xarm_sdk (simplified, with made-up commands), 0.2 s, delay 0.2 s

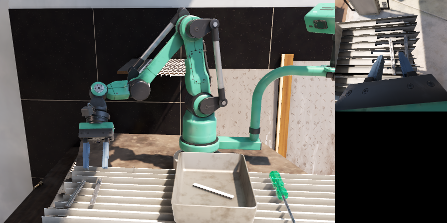R 212 -232 1028, 62 9 -78, 15 -99 0, 31. Camera 916 1 1378, -95 -9 -30, -9 100 -1
arm.set_servo_cartesian([211.8, -232.4, 1028.2, 179.8, -38.9, 8.5])
arm.set_gripper_position(351)

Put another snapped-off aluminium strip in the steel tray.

arm.set_servo_cartesian([217.7, -231.0, 1011.4, 179.7, -38.7, 8.0])
